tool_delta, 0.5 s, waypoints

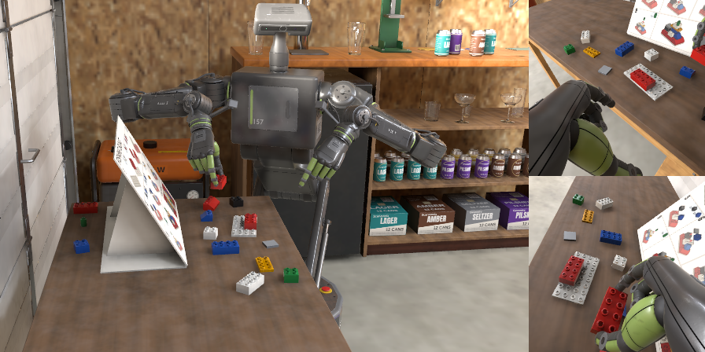R -115 535 1647, 33 94 -5, -12 -1 -99, 40, tips 15 8 125, 15 81 125, 6 45 62, -11 42 56, -22 42 51. L 130 538 1668, -48 87 15, 30 0 95, 61, tips 15 5 124, 15 -99 125, 6 -44 74, -10 -40 66, -21 -39 60. Base. Camera 1382, 1 31 95, 100 -2 0

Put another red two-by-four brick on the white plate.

R502500501500500500485t501516499i501485498m500499501r500500500l501499501 L498500500500500500501i499500500m500500500r500500500l501500500 B529616327
